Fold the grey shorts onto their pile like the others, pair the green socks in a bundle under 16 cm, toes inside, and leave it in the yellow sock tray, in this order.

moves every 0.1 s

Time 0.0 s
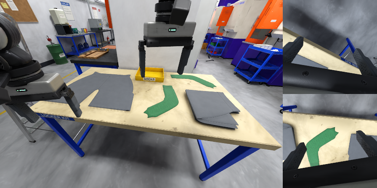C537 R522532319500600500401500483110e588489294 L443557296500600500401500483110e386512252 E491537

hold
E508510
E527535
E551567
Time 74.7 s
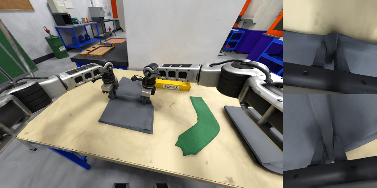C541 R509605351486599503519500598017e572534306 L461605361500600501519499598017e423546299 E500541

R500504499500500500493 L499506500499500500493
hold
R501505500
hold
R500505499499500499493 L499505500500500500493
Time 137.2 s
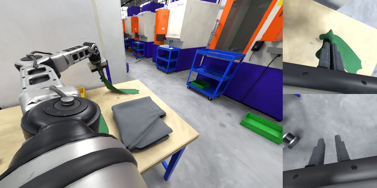C534 R631566251513598511598486510023e613520174 L433572415500594534582481554003e422527326 E554534

L511474501503500498500
L511474499503500498500
L510474499504500497500
L509473498504500497500
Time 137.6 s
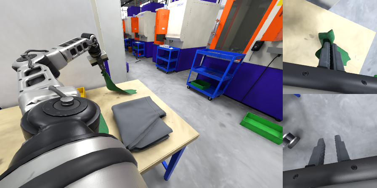C534 R631566251513598511598486510023e613520174 L438560415503592539581475553003e421526325 E554534

L508473496504499497500
L508474495503499498500
L508474494503500498500
L508474494503500497500
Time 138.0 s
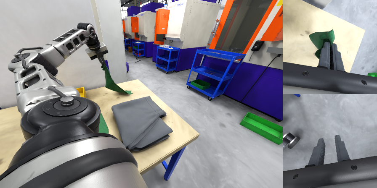C534 R631566251513598511598486510023e613520174 L441548413505590544580470552003e420525324 E554534

L507473493503500497500e500501501
L508473493503499497500e501503501
L509473492503499497500
L508473491503500498500
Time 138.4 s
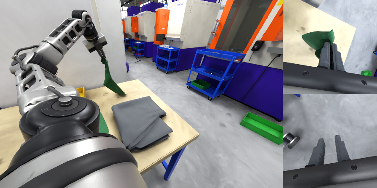C534 R631566251513598511598486510023e613520174 L445536409508587548578464551003e420526324 E554534

L507473491503500498500
L506474491503499497500
L506474491503499497500
L506474491503500497500
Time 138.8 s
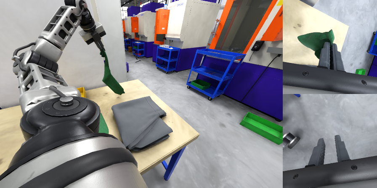C534 R631566251513598511598486510023e613520174 L447524405511585552576459550003e421525325 E554534

L506475492502500498500
L505476491502500498500e504496503
L504476491502499498500e501490499
L501476489502499497500e497486494
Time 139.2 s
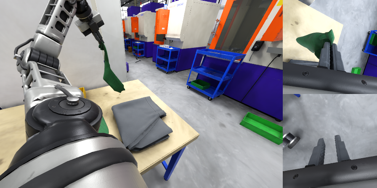C534 R631567251513598511598485510023e613520174 L449516402513583554575456549003e423523326 E554534

L500477487502500497500e495485491
L498477485502500498500e492482486
L496477483502500498500e489478480
L494477482502500498500e488477476
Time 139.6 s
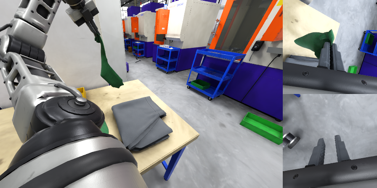C534 R631566251513598511598486510023e613520174 L448504394516581557573452548003e420515320 E554534

L493478482502500498500e490478476
L493481483501500498500e492482478
L493484484501500498500e494489484
L494488488501500498500
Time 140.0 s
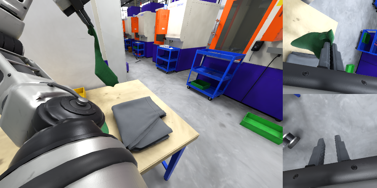C534 R631567251513598511598486510023e613520174 L445496387517579559572449548003e416507311 E554534

L496491492
hold
L500499499
hold
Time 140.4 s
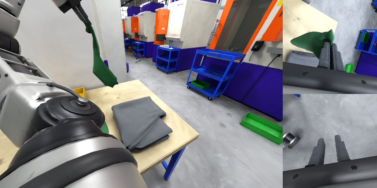C534 R631567251513598511598486510023e613520174 L445495385518579559571449547003e416506310 E554534

hold
hold
hold
hold
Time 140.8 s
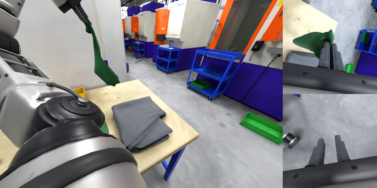C534 R631567251513598511598486510023e613520174 L444495385518579559571449547003e416506310 E554534

hold
hold
hold
hold
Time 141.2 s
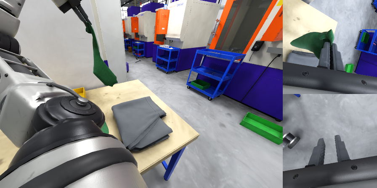C534 R631567251513598511598486510023e613520174 L445495386518579559571449547003e416506310 E554534

hold
hold
hold
hold
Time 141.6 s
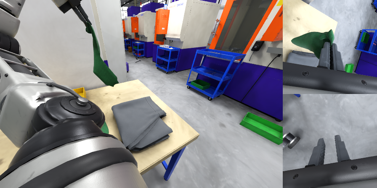C534 R631567251513598511598486510023e613520174 L445495386518579559571449547003e416506310 E554534

hold
hold
hold
hold
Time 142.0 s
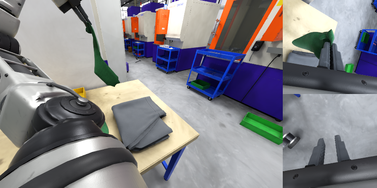C534 R631567251513598511598486510023e613520174 L445495386518579559571449547003e416506310 E554534

hold
hold
hold
hold
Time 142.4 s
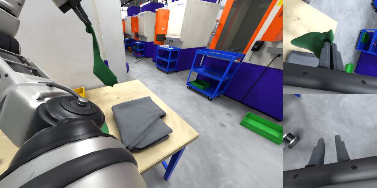C534 R631567251513598511598486510023e613520174 L445495386518579559571449547003e416506310 E554534

hold
hold
hold
B500500504
